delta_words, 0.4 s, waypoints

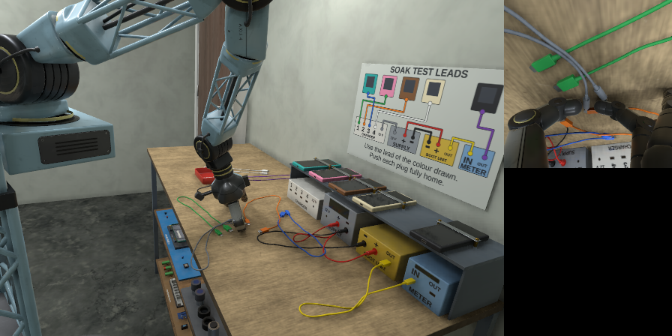R -2 484 888, 33 94 10, -14 -5 99, 19, tips 0 -22 157, 30 125 157, 0 20 160, -30 125 157. Base. Camera 489, 2 32 95, 100 -7 0

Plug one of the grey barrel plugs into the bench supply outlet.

R down 2 tipaway 0 close 9t500503501i500500500m500495500r500500501 B500500500
